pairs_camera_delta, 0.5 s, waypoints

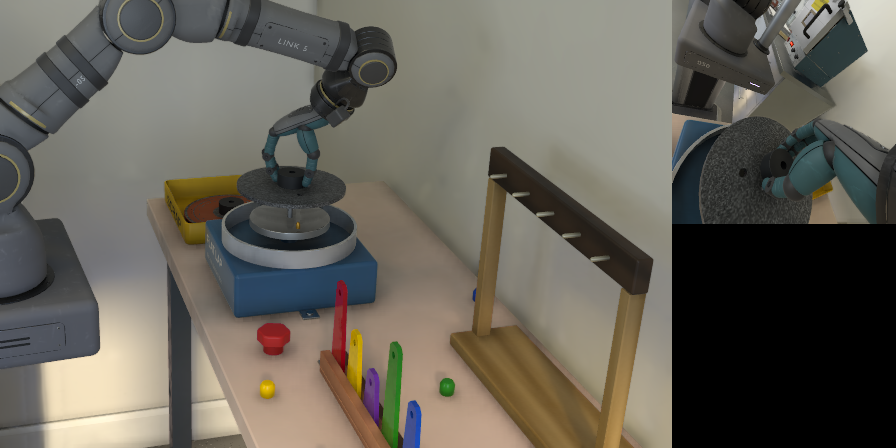R -65 -68 1591, -5 92 40, -91 -21 36, 33, tips 12 15 104, 18 60 105, 3 60 105. Base. Camera 742, 5 -92 -40

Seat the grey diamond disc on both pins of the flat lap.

position x=-1 y=+11 z=+5 rotation rx=+0.0 ry=+0.4 rz=+0.1 grip=-15 thumb thumb_x=+2 thumb_y=+23 thumb_z=-6 index index_x=-1 index_y=-13 index_z=-4 middle middle_x=+1 middle_y=-8 middle_z=-3 | base forward=+0 left=+0 turn_left=+0.0
